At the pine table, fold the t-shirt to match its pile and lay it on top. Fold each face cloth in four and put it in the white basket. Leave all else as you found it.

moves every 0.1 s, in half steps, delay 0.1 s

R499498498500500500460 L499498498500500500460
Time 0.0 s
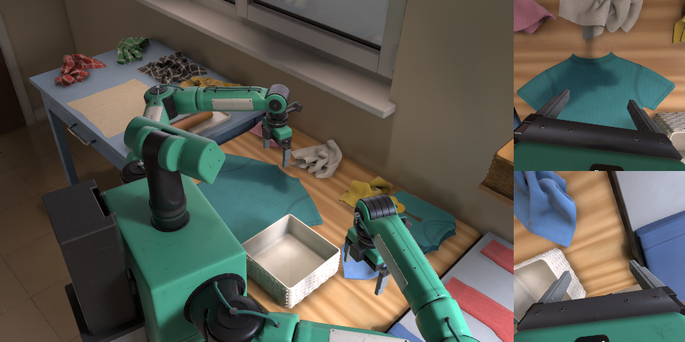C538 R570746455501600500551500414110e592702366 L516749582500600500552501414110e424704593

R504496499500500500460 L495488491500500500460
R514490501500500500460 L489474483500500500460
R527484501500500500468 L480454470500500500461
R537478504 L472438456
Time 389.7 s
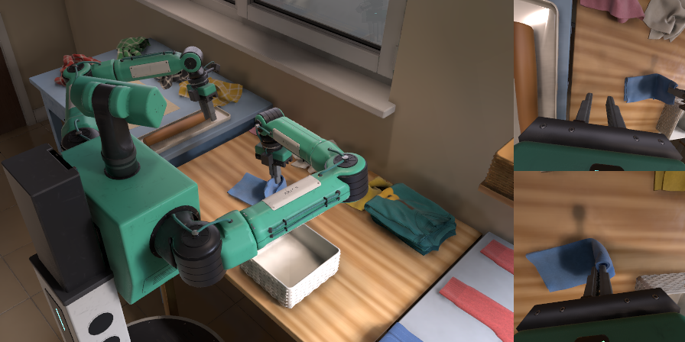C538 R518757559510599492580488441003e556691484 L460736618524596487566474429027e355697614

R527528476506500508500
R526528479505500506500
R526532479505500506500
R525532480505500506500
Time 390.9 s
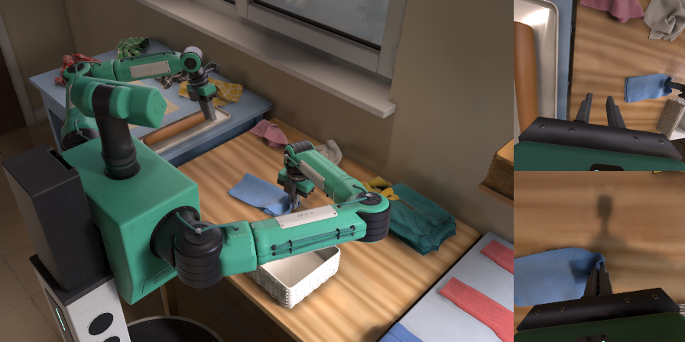C538 R531774550495600503581506441003e567703463 L460736618524596487566474429027e355697614

R502500496
hold
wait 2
R499494498500500500540
R499486498499500498540
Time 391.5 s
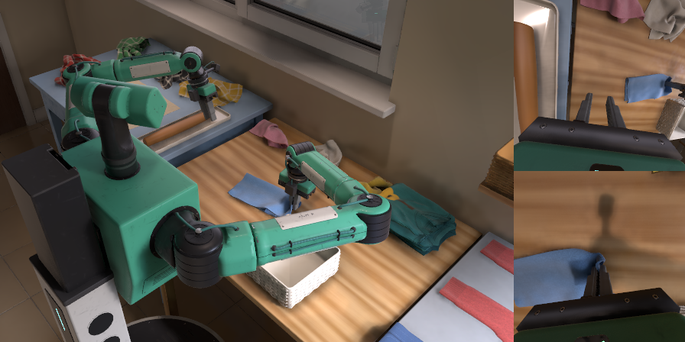C538 R532774549495600504580506441003e567703462 L460736618524596487566474429027e355697614

R497480500497500497535
R496476501496500495500
R491476505496500495500
R489476506496500495500
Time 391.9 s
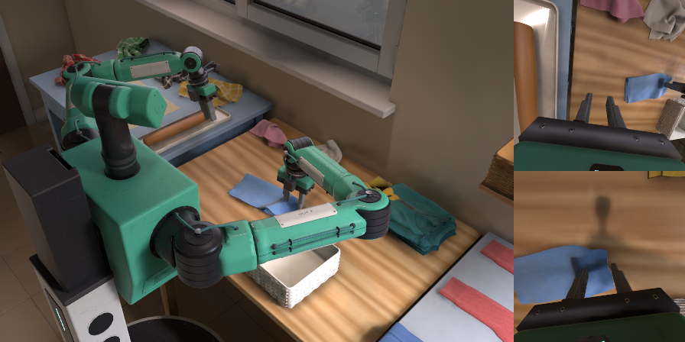C538 R531770550497600502580503441044e567701463 L460736618524596487566474429027e355697614

R489482506
R493486503499500496500
R494492499
hold
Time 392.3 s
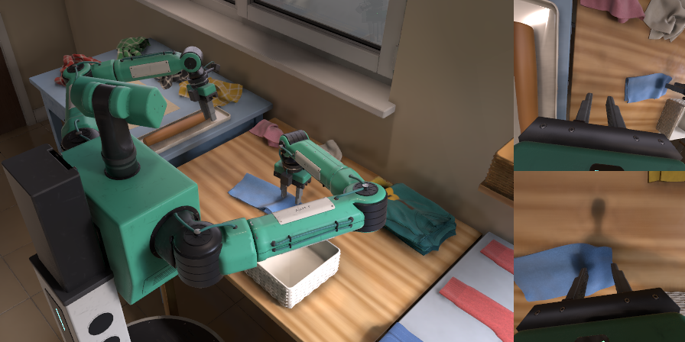C538 R529767551500600500581500441044e565699467 L460736618524596487566474429027e355697614

R499500498
hold
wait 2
R498500488498502504483
R495504478495504507500
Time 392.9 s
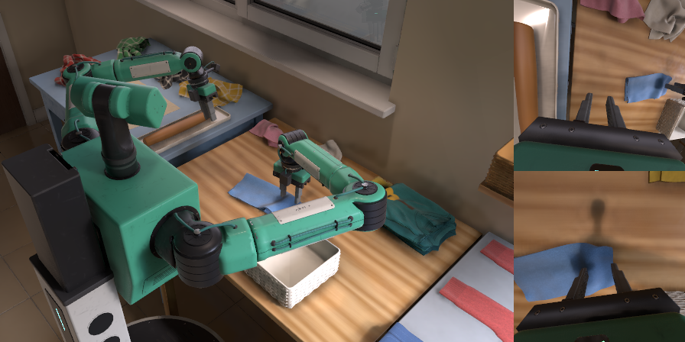C538 R529767552500600500581500441044e565698467 L460736618524596487566474429027e355697614

R492506465490508510500
R490508459487510513500
R491510454489510514500
R489510455489510514500
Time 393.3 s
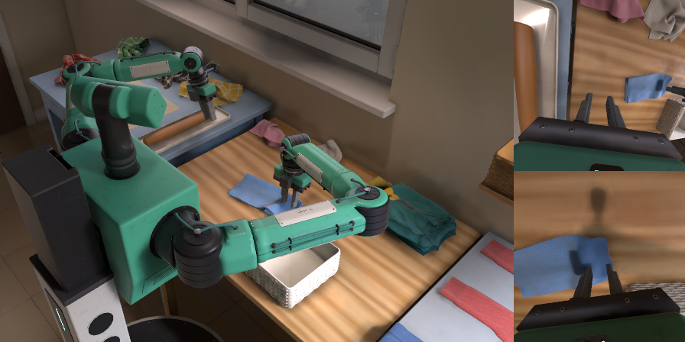C538 R527769546493600494577501437027e566700464 L460736618524596487566474429027e355697614

R491508461489508512500
R494504474492506509500
R496502485497504505500
hold
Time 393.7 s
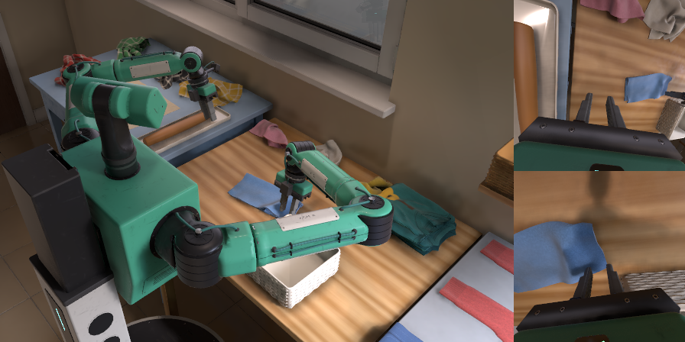C538 R526771538484598488573503432027e568703460 L460736618524596487566474429027e355697614

hold
R500498497
R500500497
R500510497
R500522497
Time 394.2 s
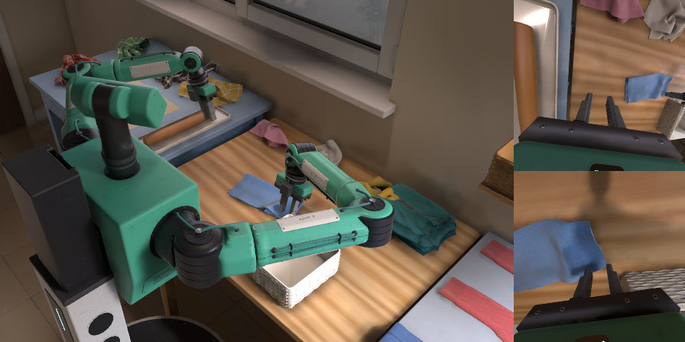C538 R526771538483598487573504431027e568703459 L460736618524596487566474429027e355697614

R500528497
R500526497
R500514497
R500506497
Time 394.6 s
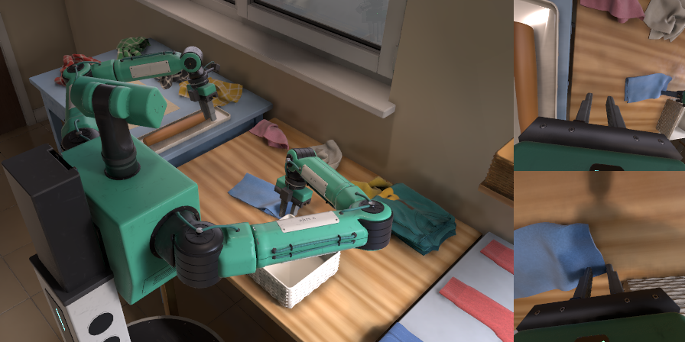C538 R525776538483598487573504432027e568706459 L460736618524596487566474429027e355697614

hold
hold
R500506497499500498490
R500506497499500498490
R500506497500500500490
